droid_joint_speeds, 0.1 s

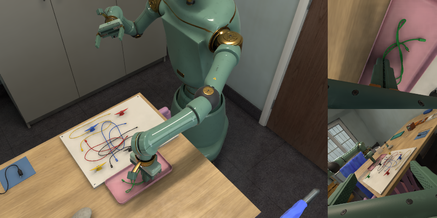R joints 18 35 11 143 -118 65 -10, 454 -168 187, 61 79 -7, 72 -59 -36, 110. L joints 99 36 -84 37 -128 105 -22, 669 424 8, 4 -1 -100, 19 -98 1, 1. Torso joints 226. Base. Camera 959 939 1030, -40 -54 -74, -80 60 -1

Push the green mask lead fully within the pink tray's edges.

[0.00, 0.00, 0.00, 0.00, 0.00, 0.00, 0.00, 0.00, 0.00, -0.03, 0.00, -0.05, 0.00, -0.01, -0.02, 0.85, 0.000, 0.000, 0.000, 0.00]
